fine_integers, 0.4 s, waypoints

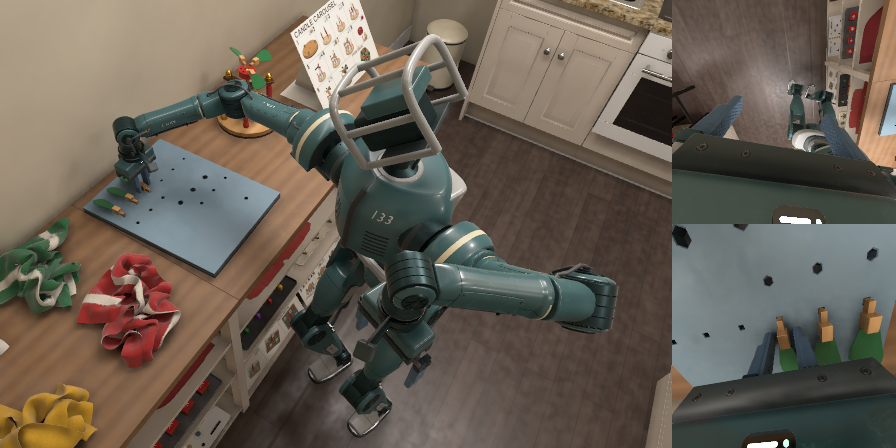R 400 -623 40, 0 0 -100, 90 43 0, 27. L 333 303 449, 0 0 -100, 0 -100 0, 110. Base. Camera 674 512 1232, -43 -46 -78, -79 61 8
40025,-62302,4020,16748,26547,-43,2690,33308,30317,44856,-31415,-9,-3,11000,0,0,0

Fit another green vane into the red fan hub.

39955,-62224,3828,16749,26549,-44,0,33327,30325,44836,-31415,-8,-3,11000,-6,-7,-2
